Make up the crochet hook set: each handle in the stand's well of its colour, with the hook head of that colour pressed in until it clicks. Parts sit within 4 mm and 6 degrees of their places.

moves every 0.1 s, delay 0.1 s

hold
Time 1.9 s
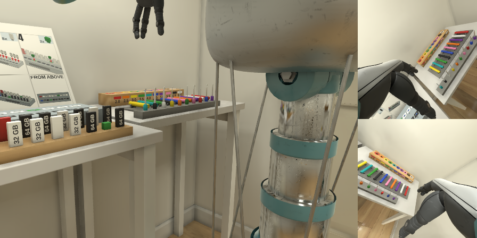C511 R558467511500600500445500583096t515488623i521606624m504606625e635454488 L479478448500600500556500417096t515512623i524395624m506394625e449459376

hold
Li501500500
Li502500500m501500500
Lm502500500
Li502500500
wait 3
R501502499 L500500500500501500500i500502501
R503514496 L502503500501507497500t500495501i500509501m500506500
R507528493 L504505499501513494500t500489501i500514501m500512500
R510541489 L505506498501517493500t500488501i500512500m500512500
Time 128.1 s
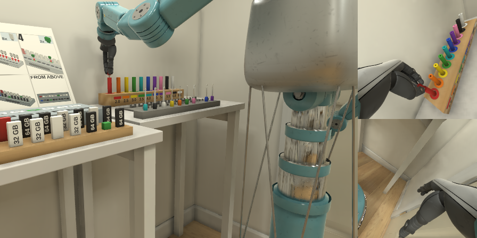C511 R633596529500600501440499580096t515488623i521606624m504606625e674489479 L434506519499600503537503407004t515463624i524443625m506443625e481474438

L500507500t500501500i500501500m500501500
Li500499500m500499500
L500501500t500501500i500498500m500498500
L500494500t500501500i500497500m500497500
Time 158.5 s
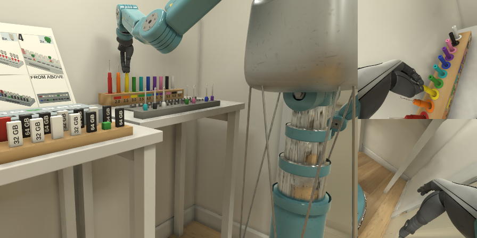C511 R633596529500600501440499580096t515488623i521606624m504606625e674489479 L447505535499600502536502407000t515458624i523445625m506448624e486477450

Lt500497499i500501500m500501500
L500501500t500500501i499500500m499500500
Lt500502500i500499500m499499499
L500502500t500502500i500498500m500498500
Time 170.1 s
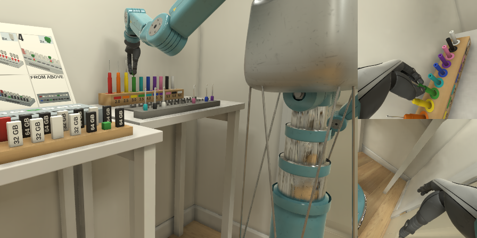C511 R633596529500600501440499580096t515488623i521606624m504606625e674489479 L453506542499600503536503407005t516463624i524442625m506444625e490478455

L500502500t500502500i500498500m500498500
L501494500i500497500
L501489500m500498500
L501490499
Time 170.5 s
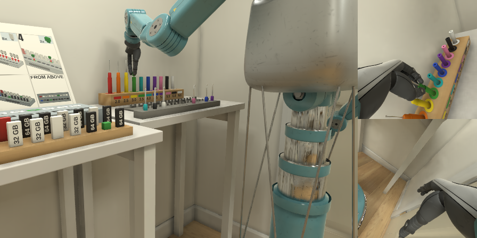C511 R633596529500600501440499580096t515488623i521606624m504606625e674489479 L453506542499600503536503407009t516465624i524440625m506442626e490479455

Lt500501500i500501500m500497500
Li500501500
Lt499502500i499500500
Li500499500
Lt499496500i500504500m500506499
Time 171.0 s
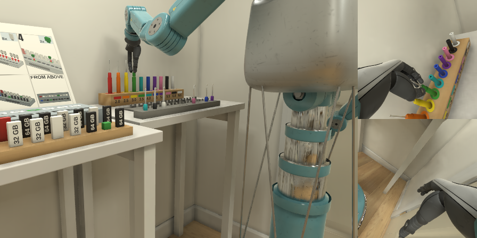C511 R633596529500600501440499580096t515488623i521606624m504606625e674489479 L453504542499600503536503407012t515467624i524440625m506439626e490478455

L500501500t500496500
hold
L500501500t500496500i500505500m500504500
L500505500i500504500m500504500
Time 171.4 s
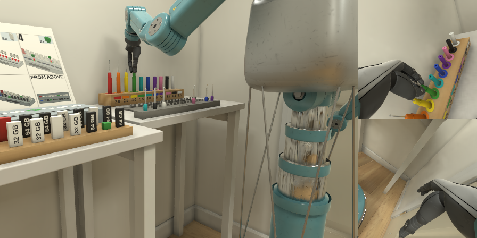C511 R633596529500600501440499580096t515488623i521606624m504606625e674489479 L453505542499600503536503407004t515463624i524444625m506445625e490478455

L501513499t500497500i500505500m500504500
L501516498t500501500i500501500m501500500
L501515497t501492497i499504498m500503498
L500510498t502483493i497507496m499506496
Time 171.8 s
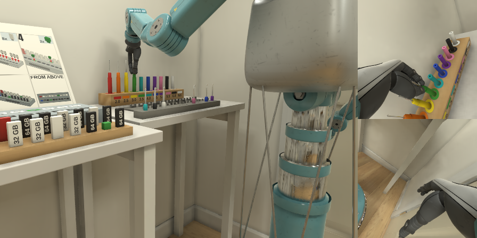C511 R633596528500600501440499580096t515488623i521606624m504606625e674489479 L453506542499600505536505407001t515463624i525447626m506447625e490479455

L500501499t503478491i497510495m499509495
L500496500i497510496
Lt502485494i498509497m500506497
Lt501492497i498507498m500503499
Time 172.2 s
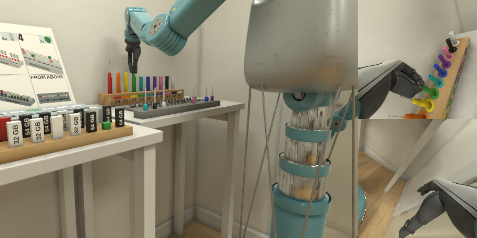C511 R633597529500600501440499580096t515488623i521606624m504606625e674489479 L453505542499600503536503407000t516455622i524447625m506450623e490479455

L500499500
hold
hold
hold
L500500500t501493497i498505497m500502499
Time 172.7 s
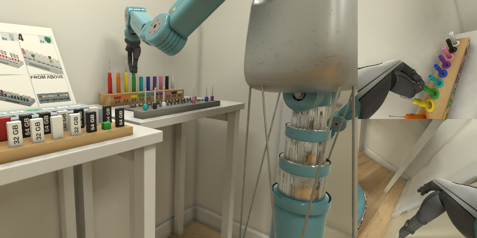C511 R633596529500600501440499580096t515488623i521606624m504606625e674489479 L453505542499600503536503407000t516455622i524448625m506450623e490478455

L500501500t500501500i499500499m500497501
Lt499509502i501493500m501491502
L500502500t499512502i501492500m501489502
L500506500i500493500m501488502
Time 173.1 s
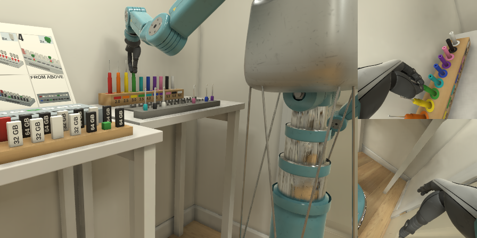C511 R633596529500600501440499580096t515488623i521606624m504606625e674489479 L453505542499600503536503407000t516459623i525443625m506447623e490478455

L500509500t500506501i499495500m500490502
L500509500i499496501m500490503
Li498497501m501490504
Lm501493503
